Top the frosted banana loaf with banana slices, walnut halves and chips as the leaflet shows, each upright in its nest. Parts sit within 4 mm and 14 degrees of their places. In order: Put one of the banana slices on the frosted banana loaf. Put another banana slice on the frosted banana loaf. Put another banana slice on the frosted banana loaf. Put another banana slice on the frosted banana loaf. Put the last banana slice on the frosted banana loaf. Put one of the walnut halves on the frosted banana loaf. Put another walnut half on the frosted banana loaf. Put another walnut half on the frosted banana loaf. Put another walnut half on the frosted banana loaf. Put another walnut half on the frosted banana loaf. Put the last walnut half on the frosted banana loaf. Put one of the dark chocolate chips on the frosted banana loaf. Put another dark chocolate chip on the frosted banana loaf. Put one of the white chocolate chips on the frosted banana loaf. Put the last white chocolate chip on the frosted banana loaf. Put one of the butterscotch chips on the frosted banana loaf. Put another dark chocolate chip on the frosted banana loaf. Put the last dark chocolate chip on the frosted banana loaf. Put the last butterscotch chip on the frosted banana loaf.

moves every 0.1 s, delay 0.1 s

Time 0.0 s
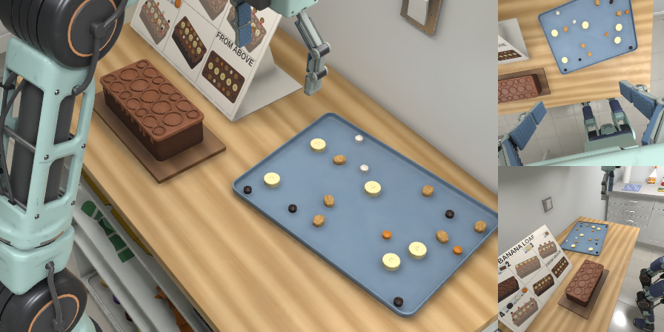C546 R511678473500600500566500425138e455605405

hold
B500503498
B501509492
B503518484
B504525479
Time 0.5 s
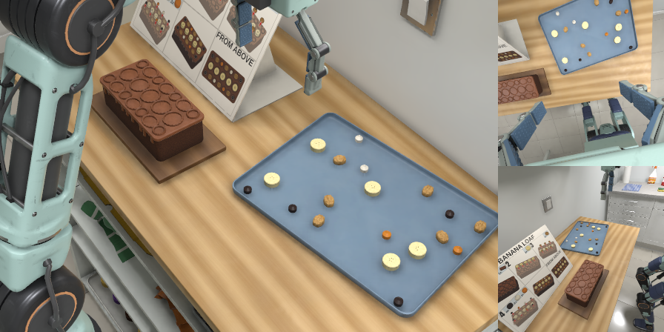C546 R511678473500600500565500424138e455605406

B504527477
B504526477
B504522481
B503514488
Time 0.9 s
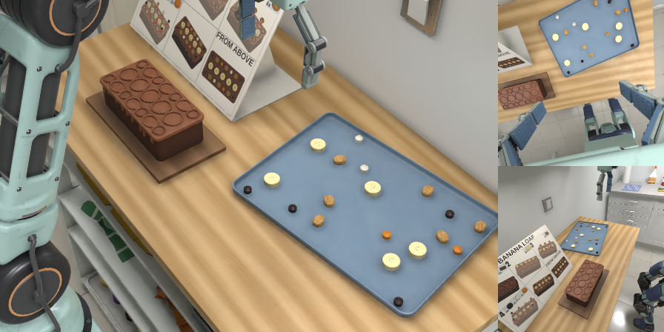C546 R512678477500600500560500420138e451605413

hold
hold
hold
hold
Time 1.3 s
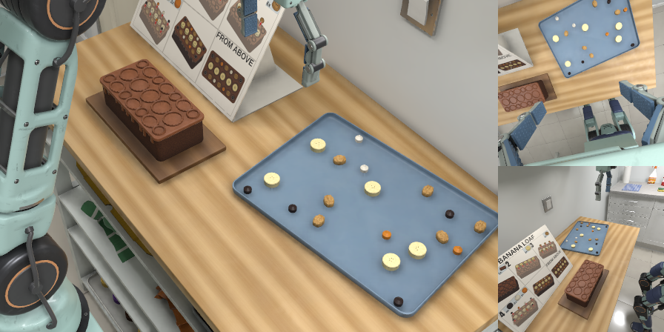C546 R512678478500600500559500419138e450605416

hold
hold
R500504501500500500460
R500510503500499500460
R500519505500498500460
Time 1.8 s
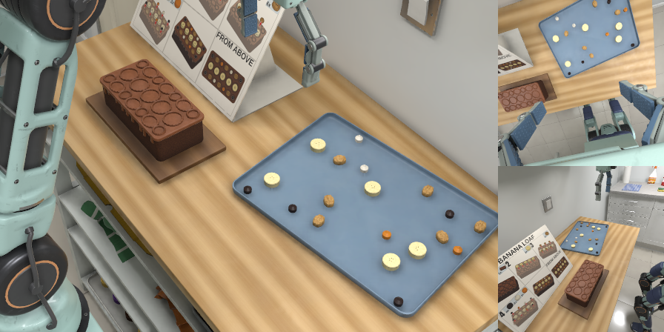C546 R512679478500600500559500419138e450605416

R500527508500498500460
R500538511500497500460
R500546513500496500460
R500551514500495500460
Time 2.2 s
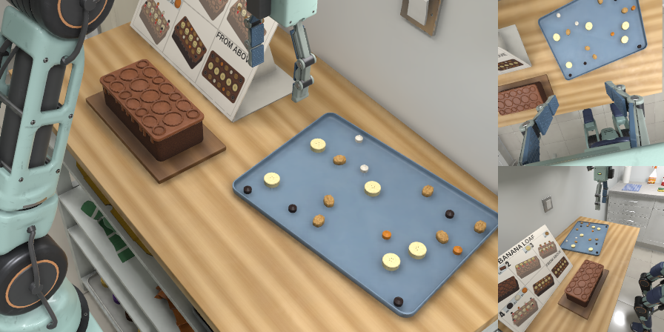C546 R512690482499600500561500421089e452607419

R500552514501494499467
R500555515501494499500
R500555515500494500500
R500554514500494500500
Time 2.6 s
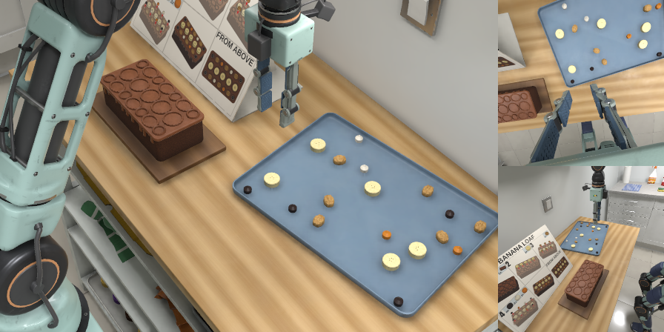C546 R512713488500600500568500426042e458611426

R500554514501494499500
R500553514501495499500
R500548513501496500500
R500540510501496500500
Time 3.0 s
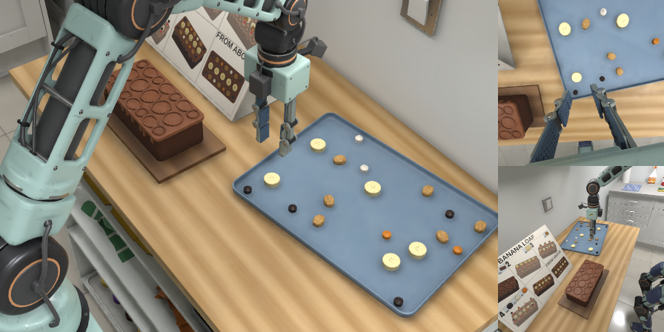C546 R512737494500600499574500432042e466620436

R500532507501497499500
R500521504
R500513501500499500500
R500506500
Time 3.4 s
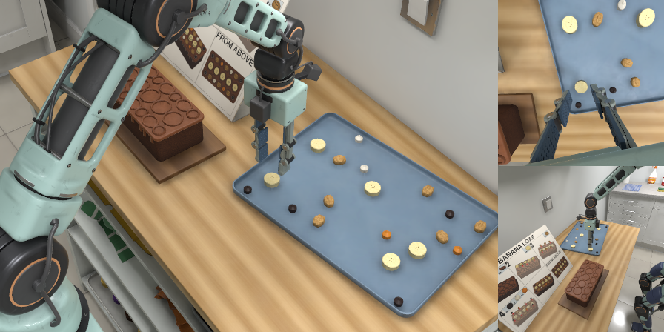C546 R512752497500600500576500436042e471627442

hold
hold
hold
R500503500
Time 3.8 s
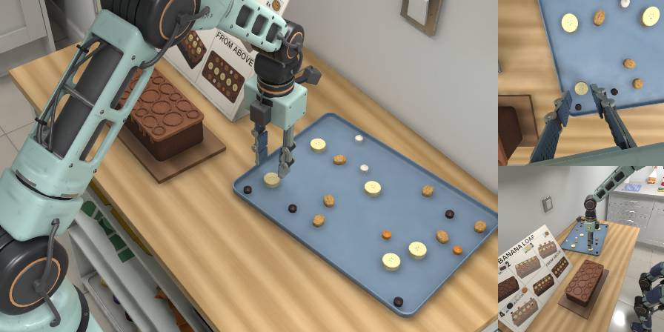C546 R512753497500600500577500436042e471628442

R500508500
R500511499
R500513499
R500512499
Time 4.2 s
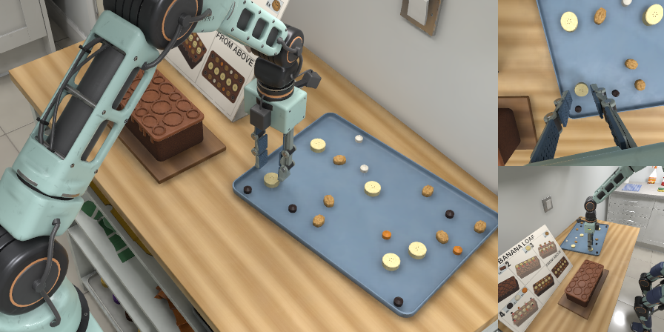C546 R512756497500600500577500436042e472629443

R500510500
R500507500
R500505500
hold
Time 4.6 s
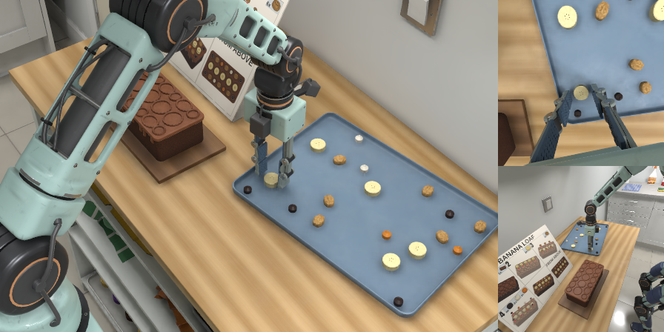C546 R512760497500600500577500436042e473631445

R500501500
R500500500501500499483
hold
R500500500500500500500
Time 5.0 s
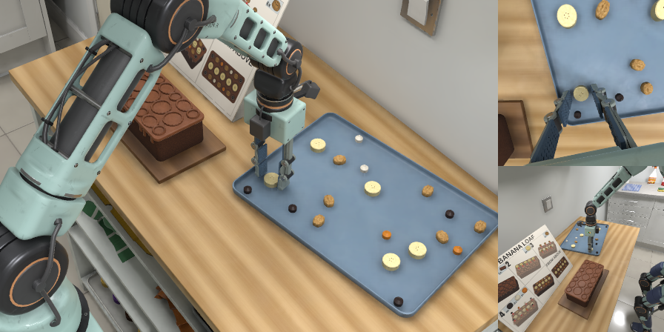C546 R512761497500600500577500436041e473631445

hold
hold
hold
hold
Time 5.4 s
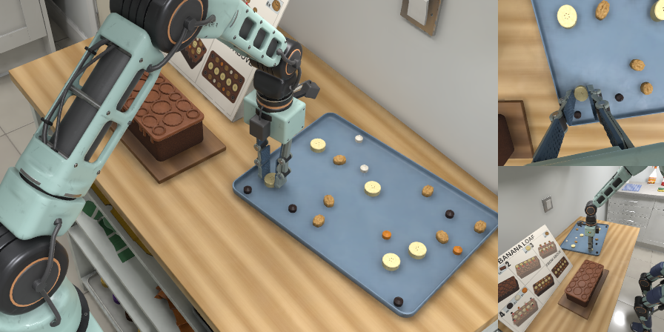C546 R512761497500600500577500436027e473631445

hold
R500496500
R500491500
R499483501
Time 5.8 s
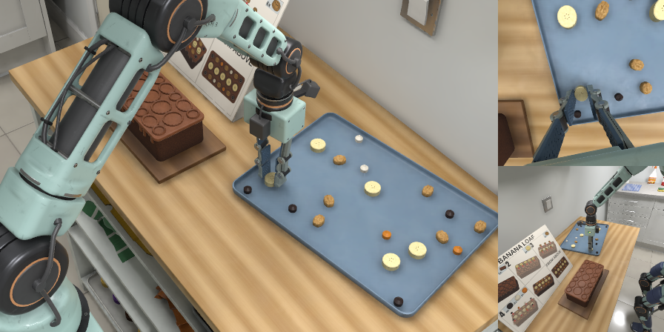C546 R512760497500600500577500436026e473631444

R496476503
R487470510500499500500
R477469517500498500500
R470469524500498500500
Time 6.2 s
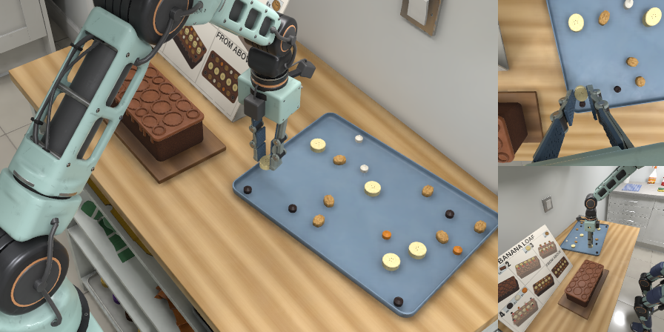C546 R508749500500600501578500437026e469626442

R466469527499497500500
R465471528499497500500
R463473530500497500500
R461480531500497501500
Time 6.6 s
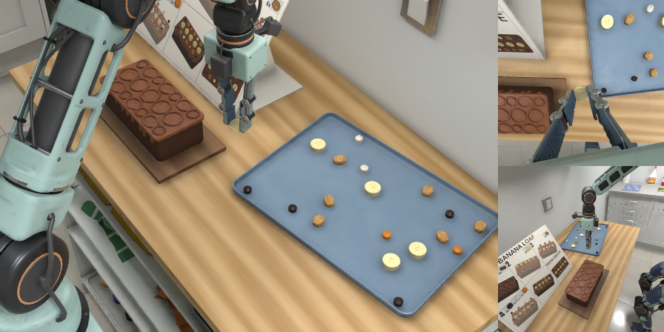C546 R494736512501600500580499440026e460622443

R460488532500497501500
R459496533500497500500
R458499533500496500500
R457501533500496500500
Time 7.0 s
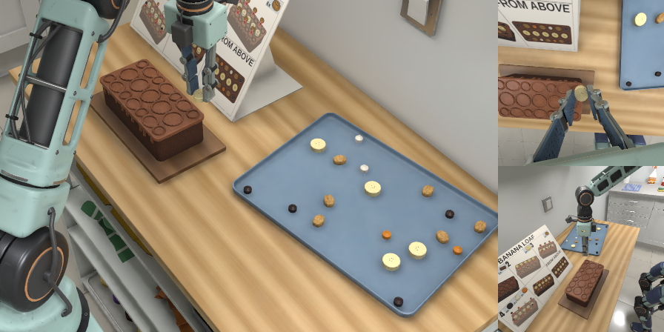C546 R476731526500600500583500444026e453623449

R458502533501497500500
R457503534501497500500
R458503533501497500500
R460504532500497501500
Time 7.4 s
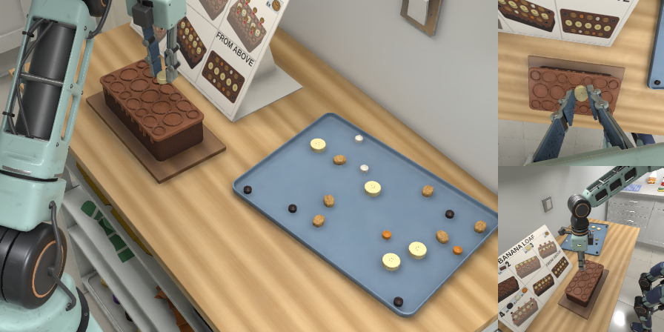C546 R457732541500600500586499448026e446629458

R463505529500497501500
R469506525501498500500
R477506518
R486506512501499500500
